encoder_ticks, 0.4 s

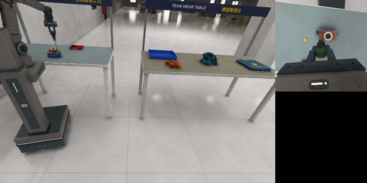R joints 21 5 -12 108 1 67 -32, 403 -219 1113, 0 1 -100, 4 100 1, 31. Torso joints 511. Base. Camera -1375 -693 1476, 80 -24 -55, -25 -97 6
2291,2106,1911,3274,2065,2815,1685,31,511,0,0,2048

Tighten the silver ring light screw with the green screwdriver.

2262,2104,1877,3284,2068,2806,2272,22,510,0,0,2048
